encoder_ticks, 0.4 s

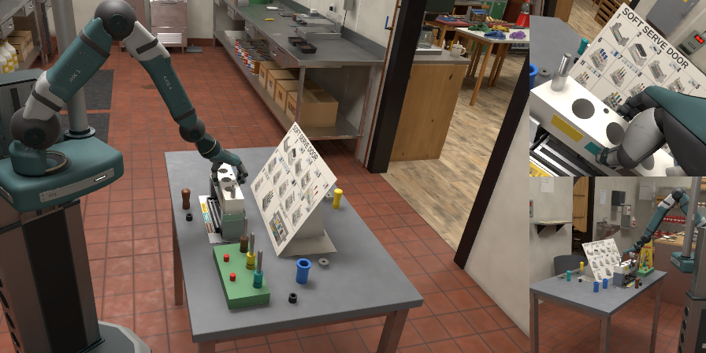R joints -63 33 121 -13 8, 282 474 988, -7 7 -100, 56 83 2, 54, tips 15 11 125, 21 80 126, 3 80 125. Torso joints 748. Base. Camera 1157 -431 1714, -55 68 -49, 75 65 7
1335,2425,3430,1900,2145,54,15,11,125,21,80,126,3,80,125,748,0,0,2048

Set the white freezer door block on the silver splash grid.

1352,2317,3493,1943,2143,51,15,11,125,21,83,125,4,71,125,748,0,0,2048
